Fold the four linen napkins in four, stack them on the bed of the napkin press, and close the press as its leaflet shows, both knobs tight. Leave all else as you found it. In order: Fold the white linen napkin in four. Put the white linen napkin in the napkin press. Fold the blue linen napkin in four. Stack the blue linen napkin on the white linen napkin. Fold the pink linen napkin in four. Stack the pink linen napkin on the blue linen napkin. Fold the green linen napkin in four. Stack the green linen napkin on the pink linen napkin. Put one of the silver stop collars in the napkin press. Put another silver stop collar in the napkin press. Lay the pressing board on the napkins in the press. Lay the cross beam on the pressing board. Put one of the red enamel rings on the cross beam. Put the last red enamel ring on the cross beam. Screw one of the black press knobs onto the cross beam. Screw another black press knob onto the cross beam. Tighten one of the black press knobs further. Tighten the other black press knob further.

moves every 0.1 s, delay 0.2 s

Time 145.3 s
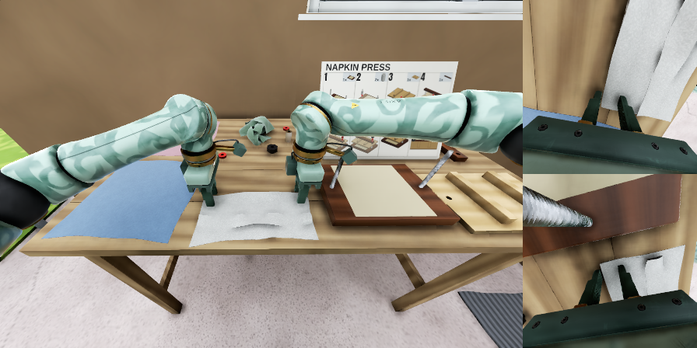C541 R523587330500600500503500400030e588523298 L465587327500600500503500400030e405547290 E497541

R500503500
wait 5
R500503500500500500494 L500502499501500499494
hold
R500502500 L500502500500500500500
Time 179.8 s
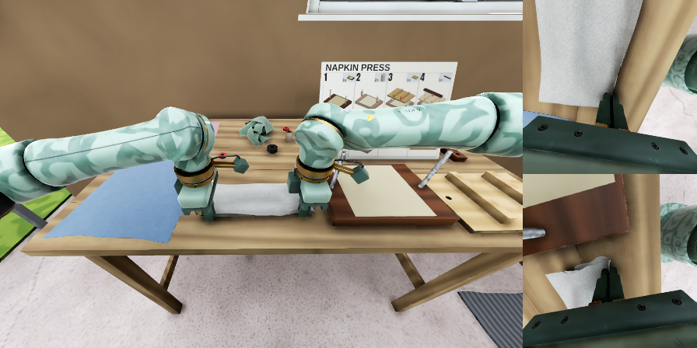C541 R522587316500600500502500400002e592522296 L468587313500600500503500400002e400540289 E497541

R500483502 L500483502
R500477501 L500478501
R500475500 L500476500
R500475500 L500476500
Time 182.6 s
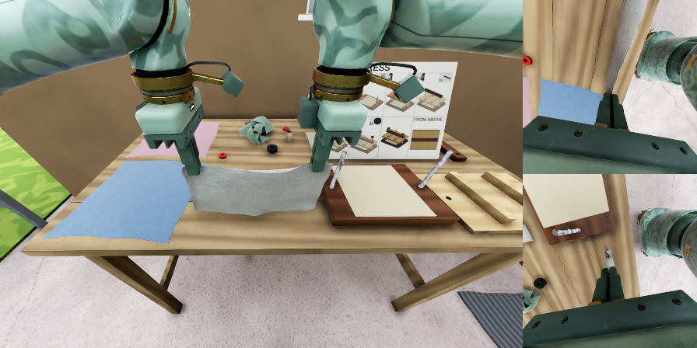C541 R523550314500600500502500400002e591502288 L468550312500600500503500400002e402513285 E497541

hold
hold
hold
hold
R500499491 L500499491
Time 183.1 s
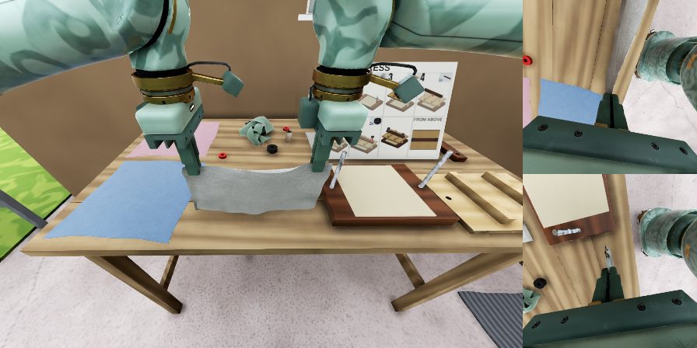C541 R523550314500600500502500400002e591502288 L468550312500600500503500400002e402513285 E497541

R500499482 L500499483
R501499475 L499499477
R501500473 L498500474
R500500478 L499500478
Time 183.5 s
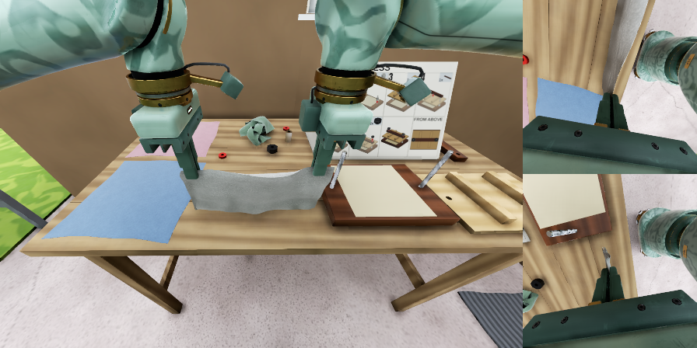C541 R523550309500600501502501400002e593502287 L468550308500600500503500400002e400512283 E497541

R500500484499499500500 L499500484
R500502492498499500500 L500502492499500500500
R500506499497500500500 L500505500498500500500
R500513507496500500500 L500512507496500500500
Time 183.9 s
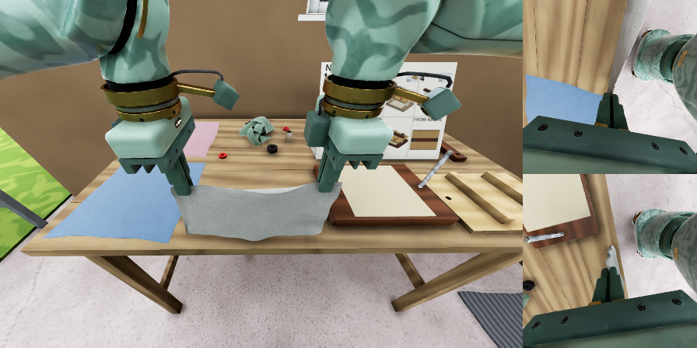C541 R523550301500600500503500400002e594502287 L467551299500600500503500400002e398511282 E497541

R500518512495500500500 L500518512495500500500
R500519514495500500500 L500520514495500500500
R500519514495500500500 L499519514495500500500
R500517514495500500500 L499517514495500500500
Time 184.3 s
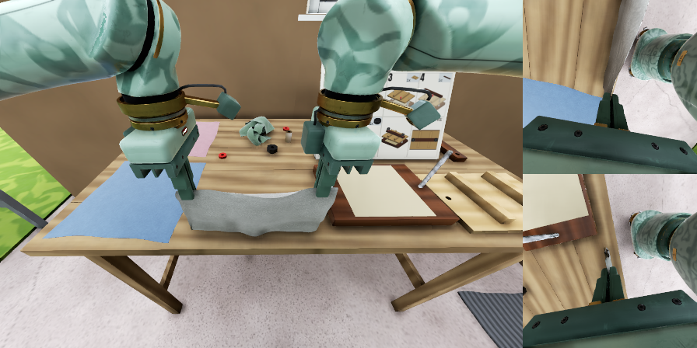C541 R523557304500600493503493400002e593507289 L467557303500600494503494400002e399516284 E497541

R500515514494500500500 L499515514494500500500
R499514514494500500500 L500514514494500500500
R499515515495500499500 L500514515494500500500
R500514515495500500500 L499514515495500500500
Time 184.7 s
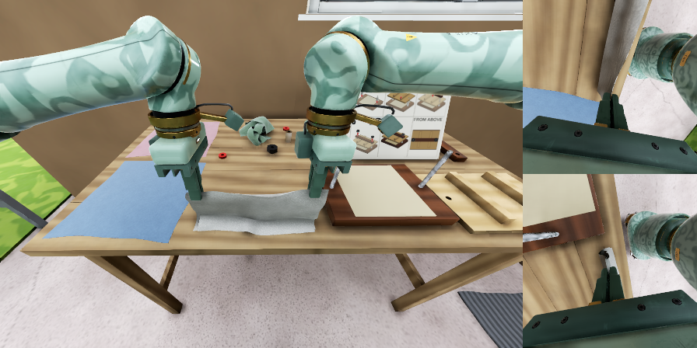C541 R523564311500599484503484401002e590511293 L467564310500599484503484401002e402522288 E497541

R500514515494500500500 L499514515495500500500
R499514515494500500500 L500514515495500500500
R499514515495500500500 L500514515494500500500
R500514515495500500500 L499514515494500500500
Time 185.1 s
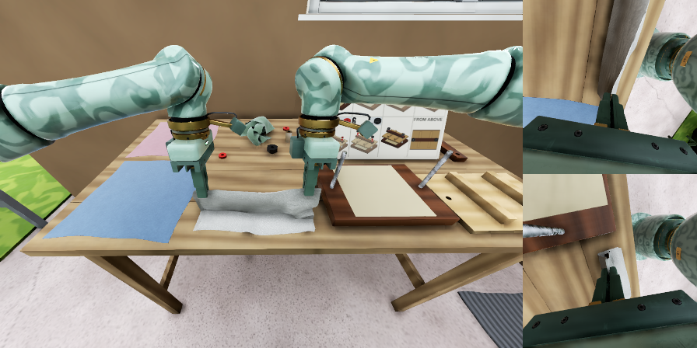C541 R523571318501597475503475403002e585515297 L466571317500597475503475403002e407527291 E497541

R500514515494500500500 L500514515495500499500
R499514515494500500500 L500514516495500499500
R499513515495500500500 L499514516495500500500
R500513516495500500500 L500513515495500500500
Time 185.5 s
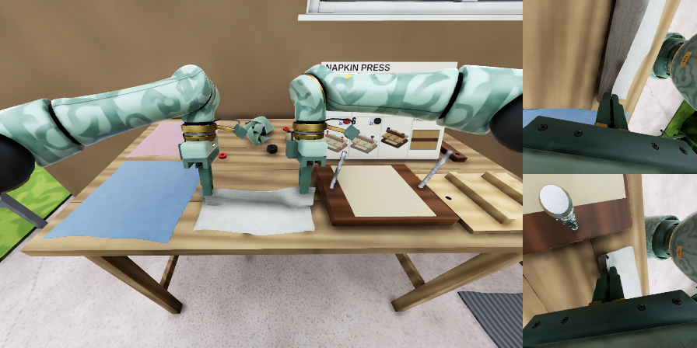C541 R522578325501594466503466406002e578520300 L466578324501594466502466406002e413531294 E497541

R500513515495500499500 L500513515495500500500e520513507
R499510512496500500500 L500510513496500500500e519516506
R499507508497500500500 L500507509497500500500e514516503
R500503503 L500503503e507510501
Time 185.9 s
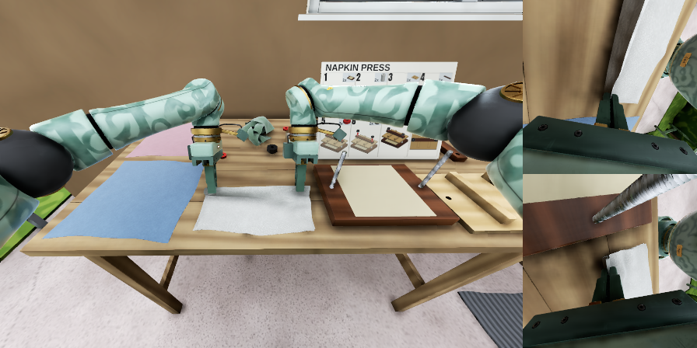C541 R522584332501591458503458409002e570524303 L466584331501591458502458409002e422537297 E497541

hold
hold
hold
hold
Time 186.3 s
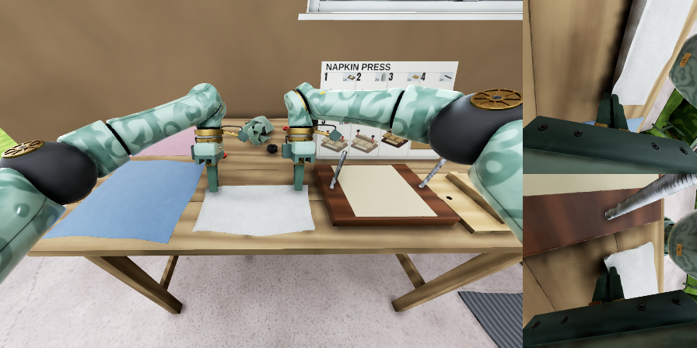C541 R522585334501590456503456410002e568525303 L466585333501590456502456410002e424539297 E497541

hold
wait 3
R500499500500500500505 L500498500500500500505
R500499500500500500512 L500498501501500500512e500493500
R500498501 L499498502e501496500
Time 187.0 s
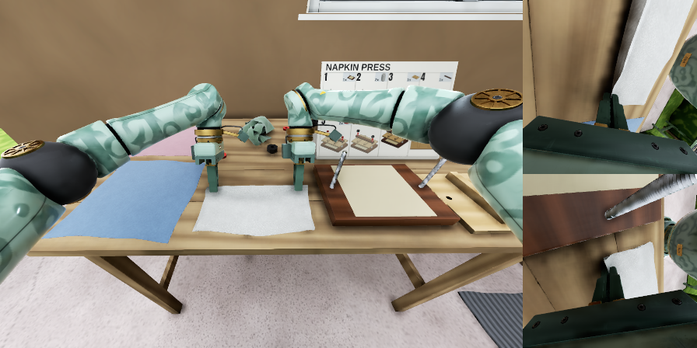C541 R522585334501590456503456410002e568525303 L466585333501590456502456410003e424539297 E497541

R500497503500501500509 L499498503500499500509e503502500
R500497504 Le502504500
R500497505 L500499500
R500497503
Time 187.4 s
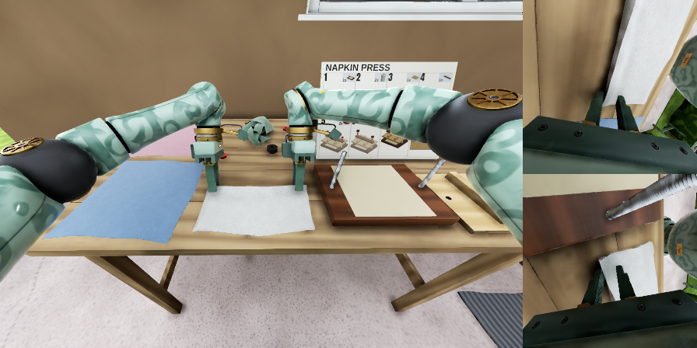C541 R522585335501590456502456410023e567525303 L466585334502590457503457410023e424539297 E497541

hold
hold
hold
R500499502504500500522 L500499502504501500518
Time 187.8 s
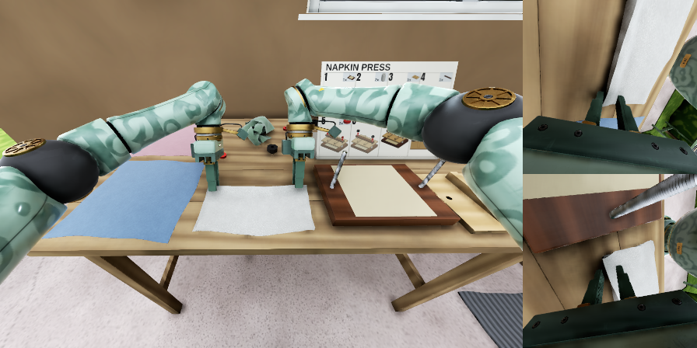C541 R522584336501590456502456410023e566524303 L466584334502590457503457410023e424539297 E497541

R500498505508500500503 L500498505508501500503
R500496507512500500500 L500495508511500501500
R500493509514499500500 L499492510514500501500
R499486509515499501504 L499485510515500500504
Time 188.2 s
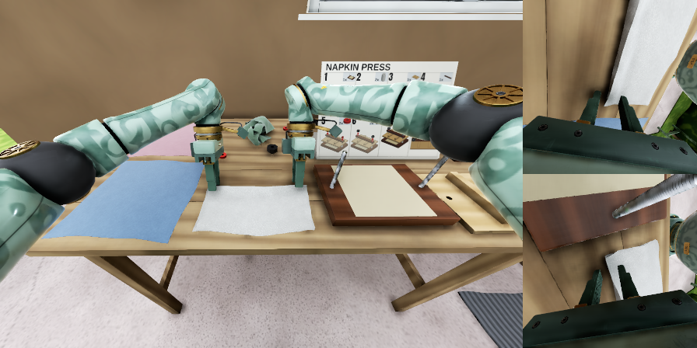C541 R522583338501594466502466406026e569523303 L466583336501594466503466406026e422539297 E497541

R497480508516500501508 L499480509515500500508
R497478506515500500500 L499477506515500500500
R497479504512498500504 L498478503513500500500
R497481502508495501500 L496481501508500500500
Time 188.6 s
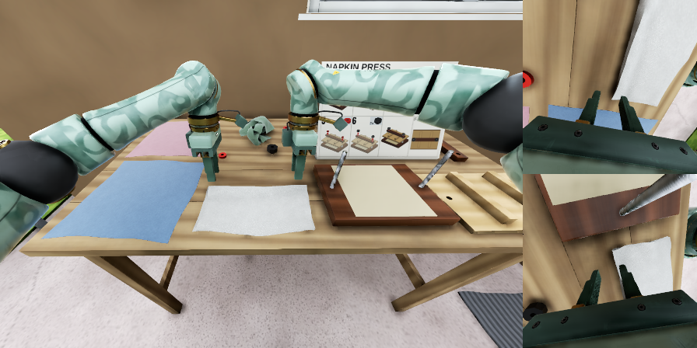C541 R521576342500599489503489401034e575517300 L465576340500599489503489401034e416537295 E497541

R497484500503493501503 L494483500503500500505
R497486498501491500500 L492484499
R497487497501491500503 L489484498
R497487496501491500500 L486485496501500500500
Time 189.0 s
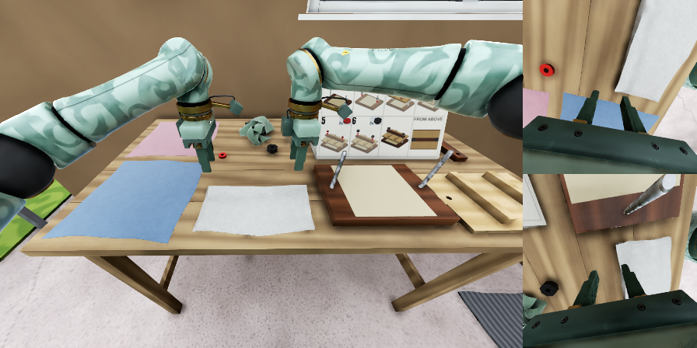C541 R520569343500600496511496401041e576513299 L463569341500600497503497400039e413534294 E497541

R497488494501491500503 L484485495501500501505
R496489493501491500500 L481487495501500500500
R497490493501491500504 L479488494
R496491491501491500500 L477488493501500500500
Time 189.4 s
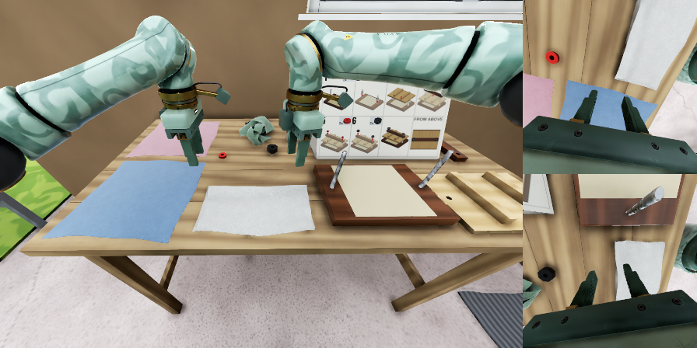C541 R518563340501600498527498404047e576509297 L455562339500600498503498400044e406529291 E497541

R496492489501491501503 L475489491501500501505
R497493487500491501500 L473491489
R497495486500491500500 L472493488501500500500
R497497487501493500500 L477494490
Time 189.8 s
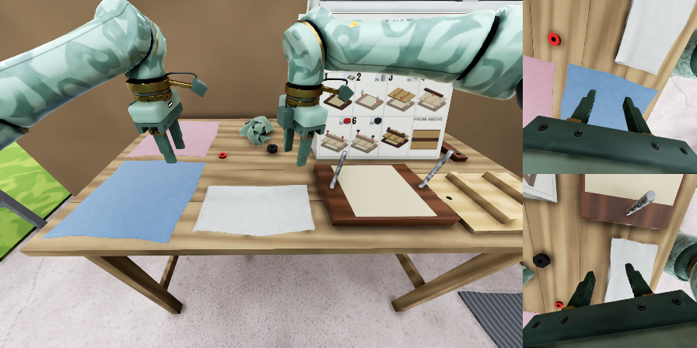C541 R517560336500600499540500409054e577507296 L444557335500600500503500400049e397526286 E497541

R497498490501495500500 L483496492
R499499495 L491498495
R500500498
hold
